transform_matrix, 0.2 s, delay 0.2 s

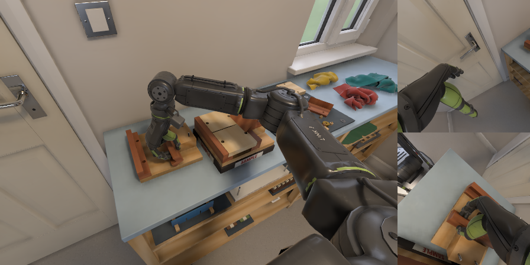R 482 -133 65, 0 -45 -89, 1 89 -45, 25, tips 15 27 124, 23 67 125, 6 67 125, -10 40 66, -22 39 60. L 480 329 317, 0 0 -100, -100 0 0, 96, tips 15 12 123, 21 -106 124, 4 -106 125, -13 -107 122, -28 -104 102. Base. Camera 96 -36 513, 65 -33 -69, -45 -89 0
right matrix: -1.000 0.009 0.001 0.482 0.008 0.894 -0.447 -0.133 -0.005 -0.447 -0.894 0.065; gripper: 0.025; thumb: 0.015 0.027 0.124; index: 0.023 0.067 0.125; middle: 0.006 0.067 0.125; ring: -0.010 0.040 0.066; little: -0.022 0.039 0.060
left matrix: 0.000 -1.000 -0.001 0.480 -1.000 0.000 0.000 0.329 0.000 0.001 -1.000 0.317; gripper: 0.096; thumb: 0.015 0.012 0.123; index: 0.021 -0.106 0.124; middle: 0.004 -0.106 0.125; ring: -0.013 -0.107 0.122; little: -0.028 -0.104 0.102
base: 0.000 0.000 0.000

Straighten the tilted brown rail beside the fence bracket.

right gripper: 0.012; thumb: 0.015 0.031 0.124; index: 0.023 0.059 0.125; middle: 0.006 0.059 0.125; ring: -0.009 0.040 0.066
left matrix: 0.000 -1.000 -0.001 0.480 -1.000 0.000 0.001 0.330 -0.001 0.001 -1.000 0.317
